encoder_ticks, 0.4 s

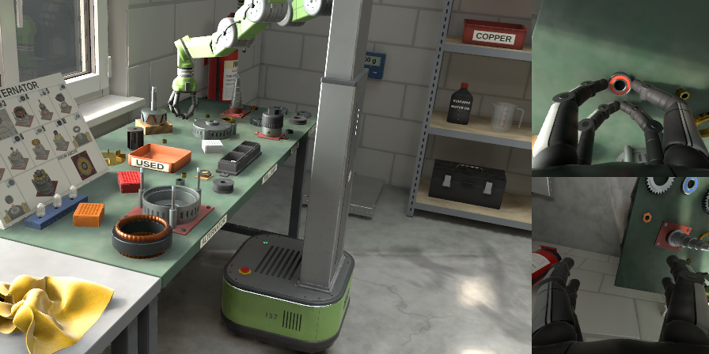R joints 35 -26 83 55 121 146 -17, 399 -417 242, 0 0 -100, -23 97 0, 126, tips 18 -74 147, 18 74 147, -18 74 147, -18 -74 147. L joints -32 18 24 36 28 -93 96, 491 -58 15, 0 0 -100, -81 -58 0, 31, tips 18 23 146, 18 -25 146, -18 -6 146, -18 6 146. Torso joints 780. Base. Camera -420 1937 614, 26 -90 -36, -95 -30 8
2442,1757,2989,2674,3428,3714,1860,126,18,-74,147,18,74,147,-18,74,147,-18,-74,147,1684,2250,2325,2457,2363,988,3137,31,18,23,146,18,-25,146,-18,-6,146,-18,6,146,780,0,0,2048

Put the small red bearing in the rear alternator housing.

2442,1756,2990,2674,3428,3714,1860,126,18,-74,147,18,74,147,-18,74,147,-18,-74,147,1683,2229,2356,2473,2378,953,3146,14,19,8,141,18,-3,139,-18,12,136,-18,-12,136,780,0,0,2048
